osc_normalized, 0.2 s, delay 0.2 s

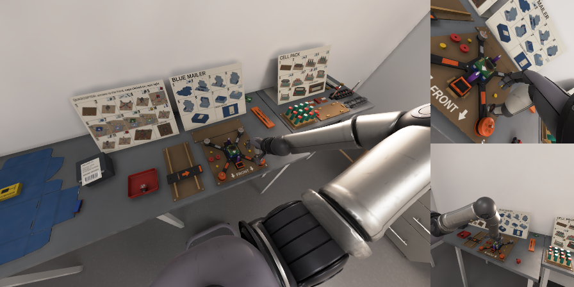R 382 -323 83, 0 1 -100, 100 5 1, 43, tips 12 11 104, 19 67 105, 5 67 105, -9 34 55. Base. Head -22 55. Camera 116 -30 665, 53 -21 -82, -38 -93 0

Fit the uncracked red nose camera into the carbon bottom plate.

[-0.036, -0.317, -0.010, -0.001, 0.000, -0.229, -0.08, 0.000, 0.000, 0.000, 0.000, 0.000, 0.000, 0.000, 0.000, 0.000, 0.000, 0.000, 0.000, 0.000, 0.000, 0.000, 0.000, 0.000]
